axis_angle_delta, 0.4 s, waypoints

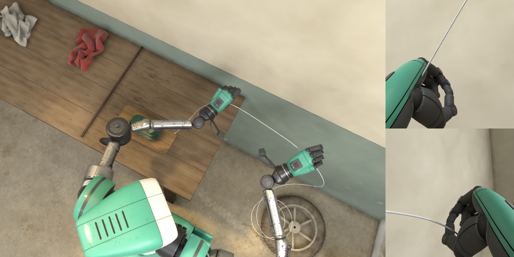R 563 -439 529, 78 -58 -24, 19 -15 97, 0, tips 17 40 106, 19 50 107, 6 45 63, -10 43 56, -22 42 51. L 718 -71 342, 85 -30 -43, -41 15 -90, 0, tips 17 -40 106, 20 -50 107, 7 -45 63, -10 -43 56, -22 -42 51. Base. Camera -6 -181 1776, 32 14 -94, 46 -89 3

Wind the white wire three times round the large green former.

right position: 1.0 5.0 2.8; rotation: -0.08 0.02 -1.00 0.4; thumb: 0.1 0.8 -0.4; index: 0.2 -0.6 -0.4; middle: 0.0 -0.1 0.1; ring: 0.0 0.0 0.0; little: 0.0 0.0 0.0
left position: 2.8 9.7 1.4; rotation: 0.19 0.67 0.72 3.3; thumb: 0.4 -2.0 -1.4; index: 0.4 1.9 -1.5; middle: 0.0 0.0 0.1; ring: 0.0 0.0 0.0; little: 0.0 0.0 0.0
base: 0.0 0.0 0.0
